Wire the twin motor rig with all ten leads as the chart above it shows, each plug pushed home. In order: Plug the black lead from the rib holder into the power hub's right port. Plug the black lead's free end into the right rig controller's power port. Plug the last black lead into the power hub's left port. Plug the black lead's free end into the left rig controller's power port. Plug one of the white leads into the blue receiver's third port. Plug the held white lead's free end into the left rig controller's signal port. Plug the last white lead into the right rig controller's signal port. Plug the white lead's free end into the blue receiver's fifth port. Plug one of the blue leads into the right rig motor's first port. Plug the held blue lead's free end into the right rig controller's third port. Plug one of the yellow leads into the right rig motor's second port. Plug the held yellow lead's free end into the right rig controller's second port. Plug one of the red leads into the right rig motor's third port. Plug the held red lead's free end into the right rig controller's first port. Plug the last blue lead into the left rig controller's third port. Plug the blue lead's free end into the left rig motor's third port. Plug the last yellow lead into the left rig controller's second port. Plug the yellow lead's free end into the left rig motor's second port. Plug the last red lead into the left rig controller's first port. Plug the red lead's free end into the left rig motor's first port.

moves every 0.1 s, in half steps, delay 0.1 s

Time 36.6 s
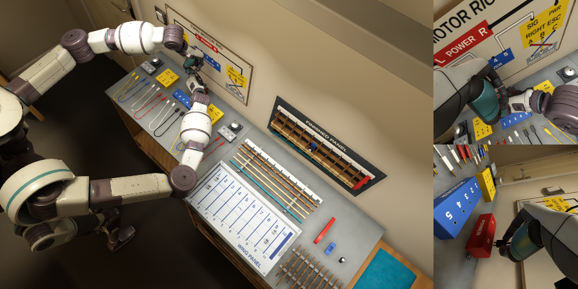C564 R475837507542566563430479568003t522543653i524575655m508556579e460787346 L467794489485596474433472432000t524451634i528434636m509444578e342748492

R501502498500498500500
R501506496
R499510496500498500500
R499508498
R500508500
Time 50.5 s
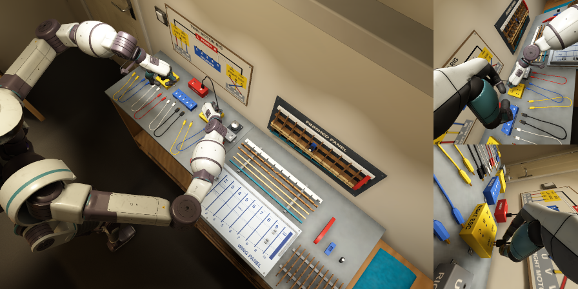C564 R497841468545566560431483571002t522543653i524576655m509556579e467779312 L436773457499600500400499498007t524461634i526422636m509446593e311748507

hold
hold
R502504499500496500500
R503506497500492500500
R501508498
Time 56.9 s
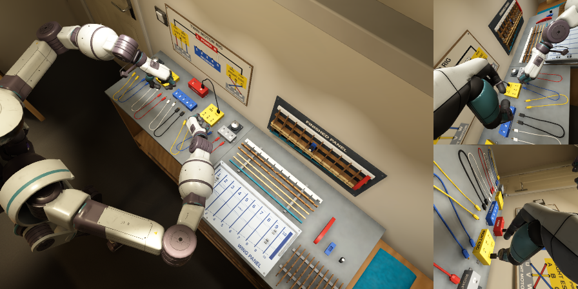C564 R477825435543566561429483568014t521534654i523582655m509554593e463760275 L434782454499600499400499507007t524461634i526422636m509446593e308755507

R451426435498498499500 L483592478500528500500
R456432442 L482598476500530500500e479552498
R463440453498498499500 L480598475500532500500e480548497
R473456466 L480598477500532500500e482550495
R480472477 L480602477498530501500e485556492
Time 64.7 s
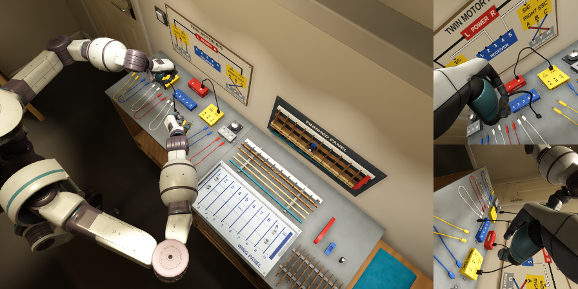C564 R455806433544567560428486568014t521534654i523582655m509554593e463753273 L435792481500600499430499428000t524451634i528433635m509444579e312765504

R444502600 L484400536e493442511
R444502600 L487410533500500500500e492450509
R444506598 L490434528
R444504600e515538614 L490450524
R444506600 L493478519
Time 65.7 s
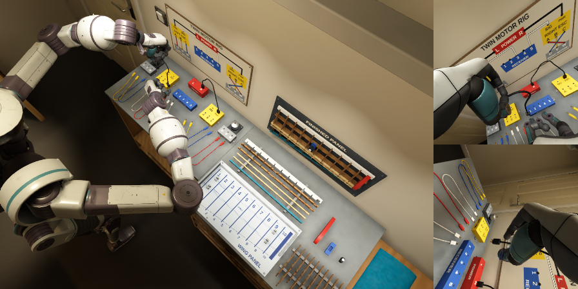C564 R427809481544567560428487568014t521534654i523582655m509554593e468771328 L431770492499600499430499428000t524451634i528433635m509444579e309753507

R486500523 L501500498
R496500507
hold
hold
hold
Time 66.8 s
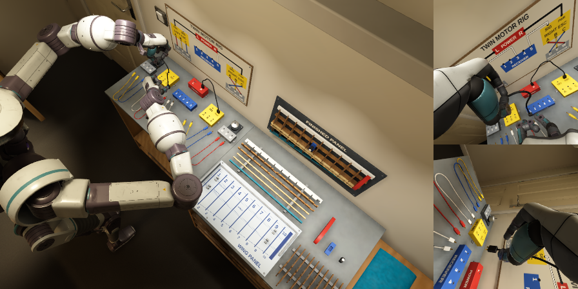C564 R426809484544567560428487568014t521534654i523582655m509554593e468772331 L431770491499600499430499428000t524451634i528433635m509444579e309753507

R501508502506506505500
R503518503511512507500
R504528505516516510500
R507528508520518511500
R512528511518516511500
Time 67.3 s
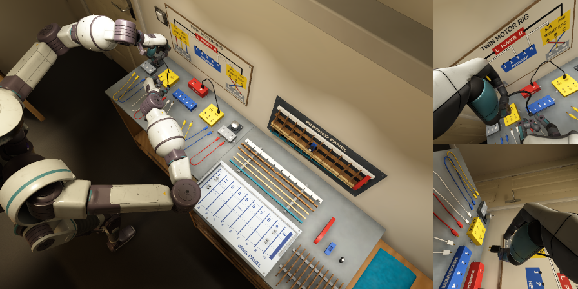C564 R427813486546564562437474573014t521534654i523582655m509554593e463787329 L431770491499600499430499428000t524451634i528433635m509444579e309754507

R517524516512512507500e477556494
R518518518507506502500e488528502
R515512514504502501500e495510504
R509506508e499504502
hold
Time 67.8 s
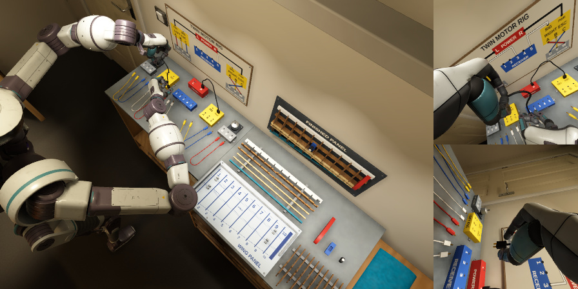C564 R431817489547562563442467575014t521534654i523582655m509554593e460795329 L431770491499600499430499428000t524451634i528433635m509444579e309753507

hold
R500498500
hold
hold
R498500499t500505500i500497500
Rt500506500i501495500
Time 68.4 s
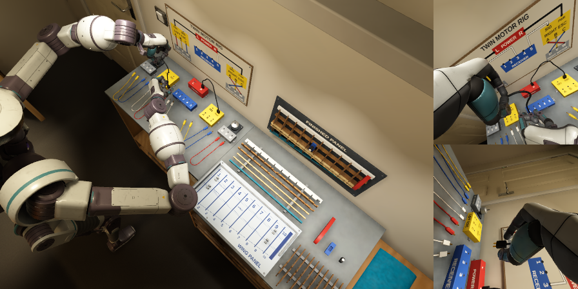C564 R430817489547562563442467575013t522535654i523582655m509554593e460795329 L431770491499600499430499428000t524451634i528433635m509444579e309754507

Rt500506500
Rt500506500i501495500
Rt500505500i500495500
Rt500505499i500495500
Ri500497499m500500499
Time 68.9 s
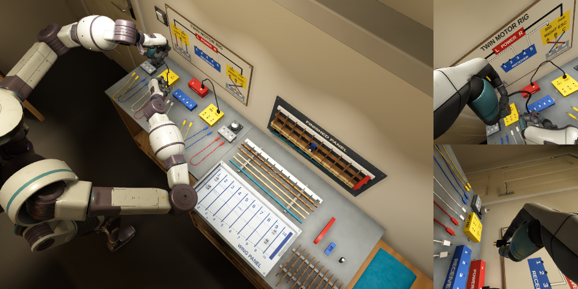C564 R430817489547562563442467575003t522541654i524576655m509554593e460795329 L431770491499600499430499428000t524451634i528433635m509444579e309754507

Rt500508497i501493497m500500496
Rt501511496i502490496
Rt501510497m500500496
Rt501510497m500500496
Rm500500496
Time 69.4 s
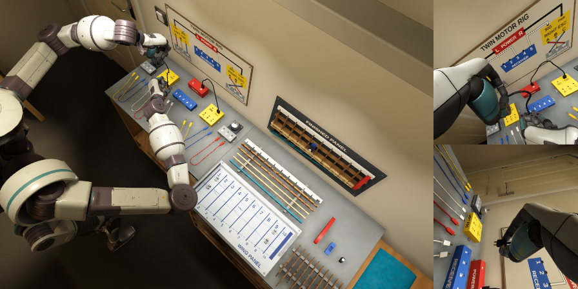C564 R430817489547562563442467575002t522543653i524575654m509554588e460795329 L431770491499600499430499428000t524451634i528433635m509444579e309754507

Rm500500496 L501502502
R511504507498498499500 L504510507
R522510518498496499500m500500496 L506520513
R537516533498496499500 L511532522
R548524542495494497500m500500496 L515542531
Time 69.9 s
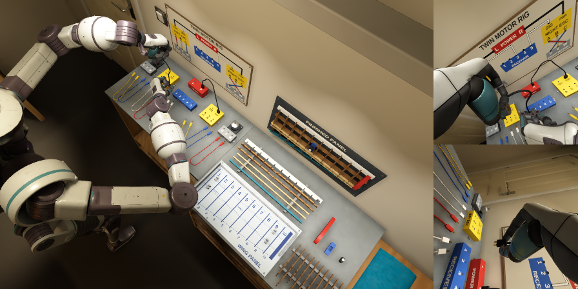C564 R435819493546562563440469574002t522543653i524575654m509555582e461792331 L432774494499600499430499428000t524451634i528433635m509444579e309756507

R560526553493492496500 L520552538e498520499
R567528557493490496500m500501498 L521560544e498522499
R572530560493490496500 L521564544e499526496
R570532558491490497500 L521562542e501528496
R565528556493492498500 L520552538501498498500e501522496
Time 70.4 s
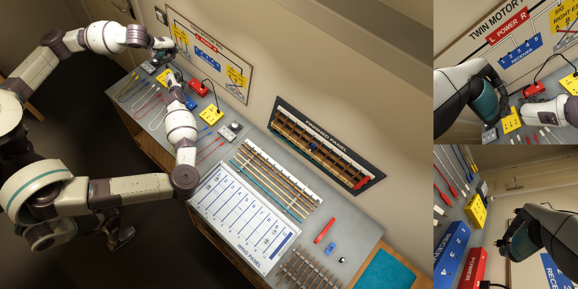C564 R452827508543564563433476570002t522543653i524575654m509555579e465772347 L438789505499600499430498428000t524451634i528433635m509444579e309762506

R556530548493494498500 L515546531
R542528535 L511534522
R530526524 L507522517
R517530516 L504510507
R512522513
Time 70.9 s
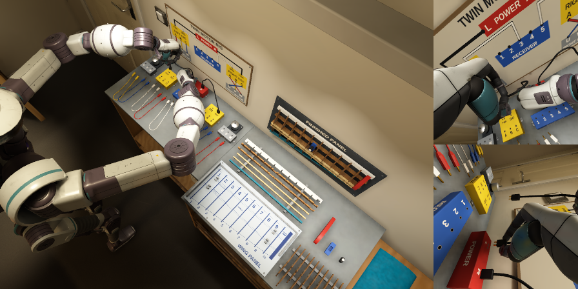C564 R463835517542566562431479569002t522543653i524575654m509555579e462757363 L440798510499600499431499428000t524451634i528433635m509444579e309765505

R506514507
hold
hold
hold
R499504498499498498500
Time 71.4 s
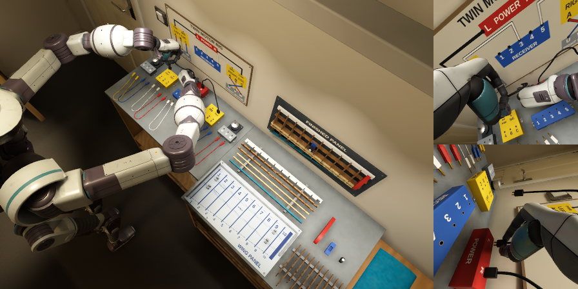C564 R463837518542566562431479569002t522543653i524575654m509555579e461757365 L440798510500600499431499428000t524451634i528433635m509444579e309765505

R499508498
R499510498
R499510498 L500502500
R500506500
R500506500
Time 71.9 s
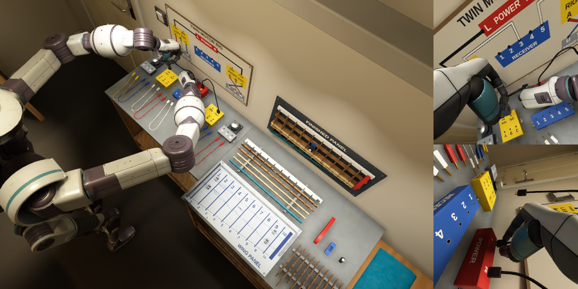C564 R463839518542566562430480569002t521543653i524575654m509555579e461758365 L440798510500600499431499428000t524451634i528433635m509444579e309766505

R500510500
R502514499
hold
Rt504509498m500500499
hold
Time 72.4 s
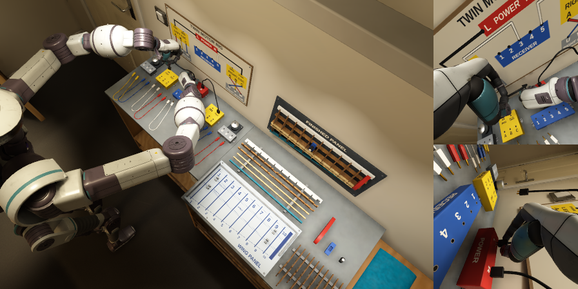C564 R463840518542565563430480569002t519543653i524575654m509556579e461759365 L440798510500600499431499428000t524451634i528433635m509444579e309766505

hold
hold
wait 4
Rt505509498
hold
hold
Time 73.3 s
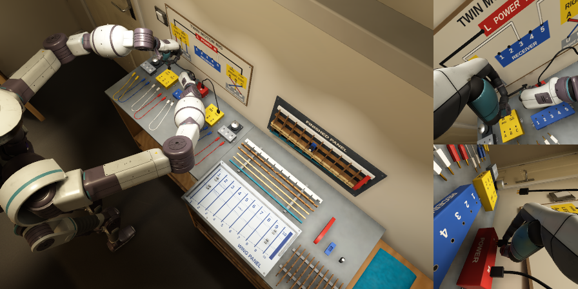C564 R463840518542565563430480569002t520543653i524575654m509555578e461759365 L440798510500600499431499428000t524451634i528433635m509444579e309766505

hold
Rt506519494i503481494m500500502
R500508500t508532487i506469487
R501510502t509539482i507462482
Rm500500499
R501510502
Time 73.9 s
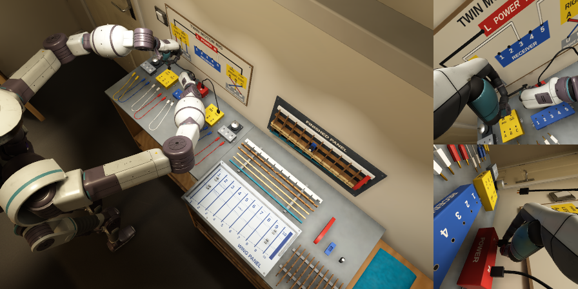C564 R464841518542565563430480569000t520545652i524574654m509555580e461759365 L440798510500600499431499428000t524451634i528433635m509444579e309766505

R502512501
R502516501i507462481
R502522501
R502522501
R504522499
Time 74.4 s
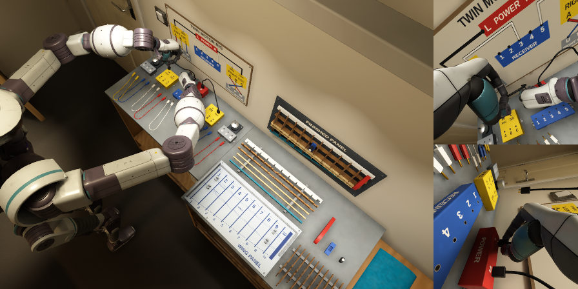C564 R464842518542565563430480569000t518546652i525575655m509555579e461760366 L440798510500600499431499428000t524451634i528433635m509444579e309766505

R504520499t514536483
R504516501
R502514501
R501512502
R501506502
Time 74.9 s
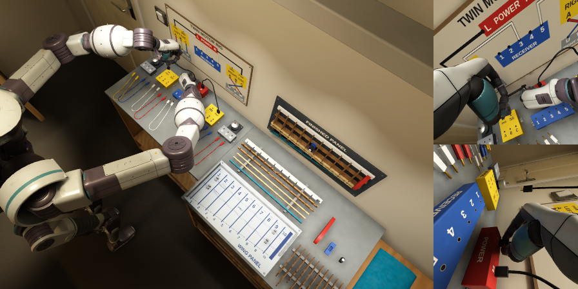C564 R464843518543565563430480569000t518546652i525575655m509555579e460761366 L440798510500600499431499428000t524451634i528433635m509444579e309766505

R499500502
R499498502
hold
hold
Rt513537483
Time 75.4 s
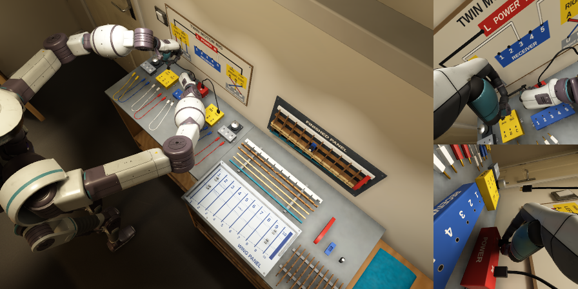C564 R464842518543566562430480569000t519545652i525575655m509555579e461760366 L440798510500600499431499428000t524451634i528433635m509444579e309766505

hold
R498500501t507520493i502480492
Rt499500500i500499500
Ri500501500
Rt501500500
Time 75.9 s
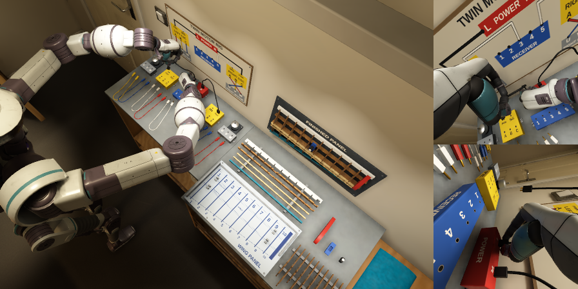C564 R463842518543566562430480569003t518543653i525576655m509555579e461760366 L440798510500600499431499428000t524451634i528433635m509444579e309766505

Rt501501500i500501500
Rt501500499i500501500
Rt501496499i500505500m500500501
Rt502491500i499507500m500499507
Rt503490500i498505500m500500507
Rt502495501i498502500m499500507
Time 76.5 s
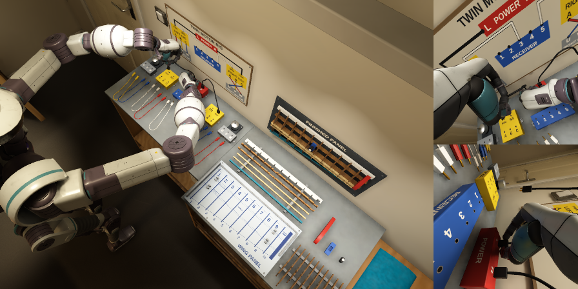C564 R463842518542566562430480569012t520536652i524582655m509554583e461760366 L440798510500600499431499428000t524451634i528433635m509444579e309766505

R496496495i499499500m499500507
R490486486t500501501m500500503
R478474475502498501500t500501500m500500503
R465464467506494505500m500500503
R462462463510486505500
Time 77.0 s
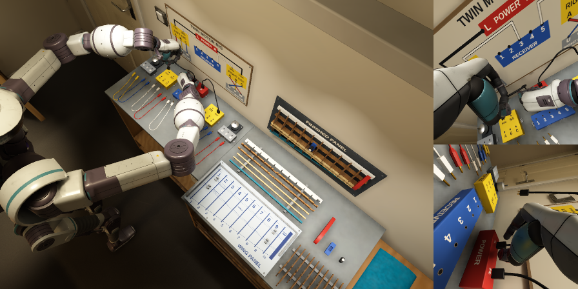C564 R460838515541565564430479568014t521534653i523582655m509555590e463762358 L440798510500600499431499428000t524451634i528433635m509444579e309766505

R462468465517478507500
R464474469519474509500
R466478470520472511500e507452494
R467476472520470511500e504460501
R469478472520470511500e502476499
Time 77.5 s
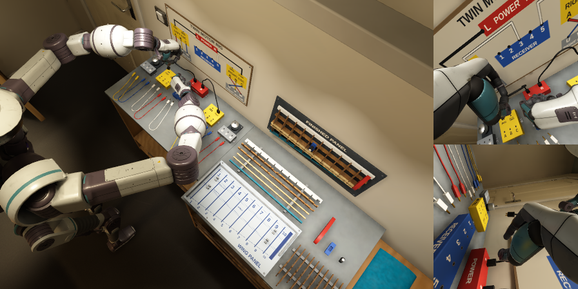C564 R449830506522556580420464548014t521534653i523582655m509554592e466752352 L440798510500600499431499428000t524451634i528433635m509444579e309766505

R463480475520470511500
R459474483519472509500
R450480500515476508500
R438480529510484505500
R434484553505490503500e483508553
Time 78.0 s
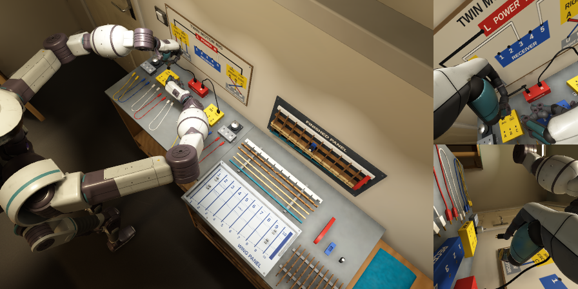C564 R437823503498543590415452521014t521534653i523582655m509554592e465753355 L440798510500600499431499428000t524451634i528433635m509444579e309766505

R443490567502496501500e477508563
R463496565e476508559
R489502555e478508551
R506506542e481508541
R509506531e484508532
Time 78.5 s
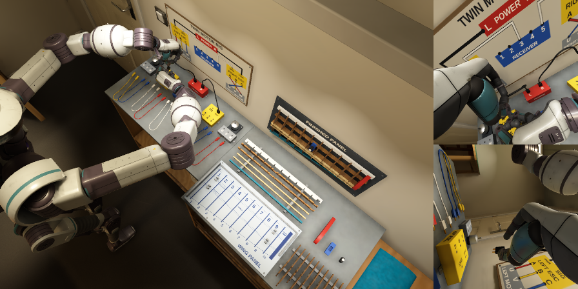C564 R427822519495542591415451518014t521534653i523582655m509554592e459755370 L440798510500600499431499428000t524451634i528433635m509444579e309766505

R506502521e491504517
Re496502507
hold
hold
hold
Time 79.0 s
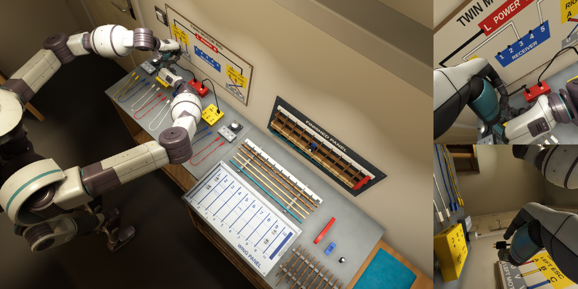C564 R428822523495542591415450518014t521534653i523582655m509554592e458755373 L440798510500600499431499428000t524451634i528433635m509444579e309766505

L500500500
Rt500501500i500498500
R501502502t500504500i500495500
R501502504i500495500
Rt500504500i501494500
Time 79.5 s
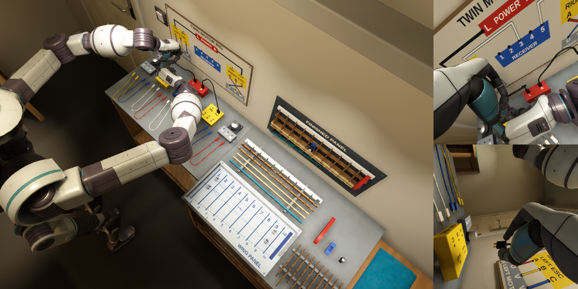C564 R428822523495542591415450518009t522537653i523578655m509554592e458756373 L440798510500600499431499428000t524451634i528433635m509444579e309766505

Rt500504500i501494500
Rt500504500i501494500
Rt500501500i500497500
Rt500503499i500496498
Rt500507498i501493497m500500496
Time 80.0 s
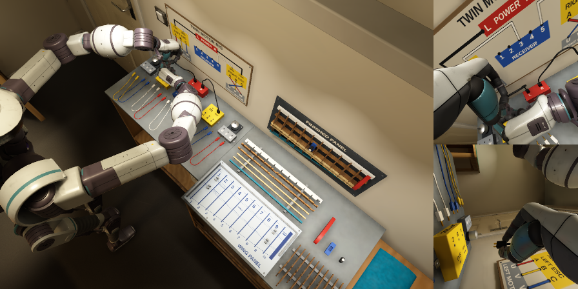C564 R428822523495542591415450518005t522539653i524573655m508554593e458756373 L440798510500600499431499428000t524451634i528433635m509444579e309766505

Rt501511497i502490497
Rm500500496
Rm500500496
Ri501490497m500500496
Rm500500496
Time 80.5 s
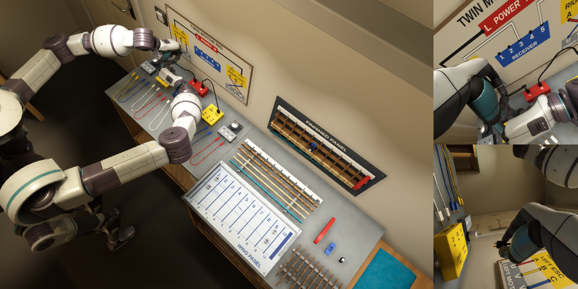C564 R428822523495542591415450518003t521540653i524572655m509555586e458756373 L440798510500600499431499428000t524451634i528433635m509444579e309766505

Rm500500496 Lt501491494i501507495m500501503
Lt501502498i500497499m500500507
Rm500500496 Lt500509499i499490500m499501512
Lt500510500i499489501m499501511
Li499492501m500500507
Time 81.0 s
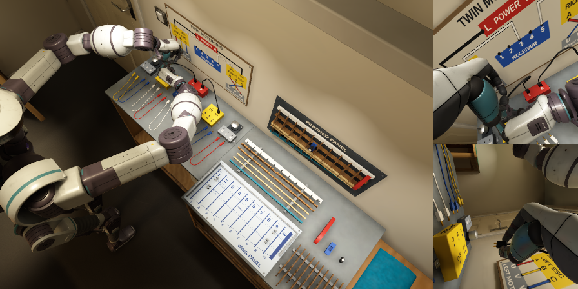C564 R428822523495542591415450518004t522540653i524572655m509555580e458756373 L440798510500600499431499428002t524458633i527425635m508446590e309766505

Rt501511497m500501498
Lm500500501
hold
hold
L500498500
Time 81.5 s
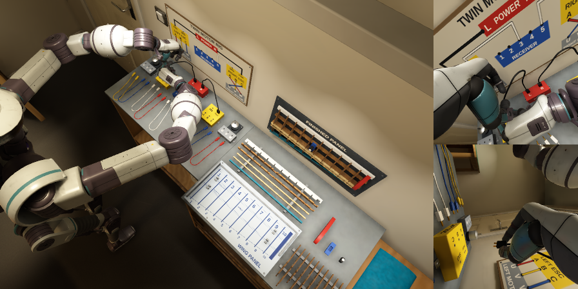C564 R428822523495542591415450518004t522540653i524572655m509556579e458756373 L440798510500600499431499428007t524462633i527422635m508446593e309766505

L499486502
R500500500500502500500 L495468504
R492504502495508497500 L487452506500502500500
R485508505489516493500 L477444507500506500500
R479510506484522490500 L452448506500514500500e453474516
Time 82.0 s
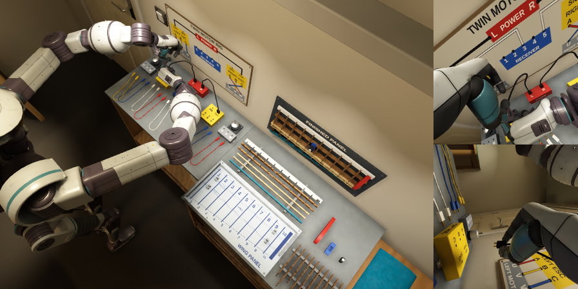C564 R427824524501545589415453525004t522540653i524572655m509556579e458756372 L438789512500600499430499429007t524462633i527422635m508446593e307762506

R477514507483526491500 L426460505500524500500
R473516508481526491500 L409472504500530500500
R471518507480526489500 L405480503498534501500
R475516507483524491500 L413484501498532501500
R481516506483520493500 L421488501499530502500
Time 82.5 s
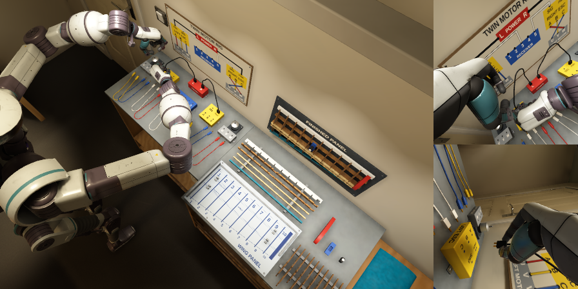C564 R421828526525558577420467551004t522540653i524572655m509556579e458775365 L416781513500600500414500450007t524462633i527422635m508446593e284760511

R486514510485522492500 L421486501499530502500e416492504
R484516517484526490500 L413482501498532501500e406490501
R487526527484524490500 L403482504498534501500e403494496
R493520548489518493500 L401480505498536501500e403492491
R503528551494512495500 L409484502498534501500
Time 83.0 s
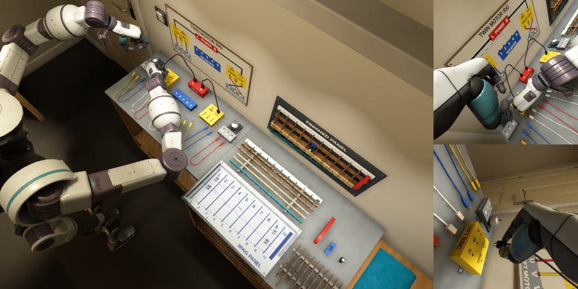C564 R419833531543566562430481569004t522540653i524572655m509556579e446796372 L392776513500600501403500478007t524462633i527422635m508446593e259758510

R511534543 L421490501498528501500
R517532530 L435490501498524501500
R516528520 L452492500497520503500
R512520511 L466494500499512502500
R506510505 L485498500498506501500
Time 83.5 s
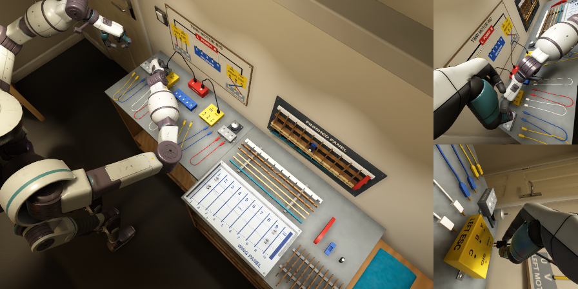C564 R422841539545566560431483571004t522540653i524572655m509556579e441797378 L377773513500600500400500497007t524462633i527422635m508446593e245757507

L496500501
hold
hold
R496504501500498500500
R492504502500496500500
